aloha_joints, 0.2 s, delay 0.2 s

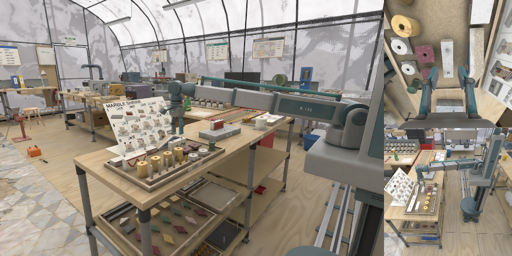R joints -26 97 155 165 0 -97 116, 744 341 982, 0 -1 -100, 100 1 0, 44. Torso joints 621. Base. Camera -16 1086 1294, 64 -72 -27, -75 -66 0
[-0.458, 1.697, 0.155, 0.165, -0.008, -1.698, 2.018, 0.46, 0.621, 0.000, 0.000, 0.000]

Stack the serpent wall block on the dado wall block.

[-0.461, 1.680, 0.155, 0.164, -0.004, -1.680, 2.021, 0.46, 0.621, 0.000, 0.000, 0.000]
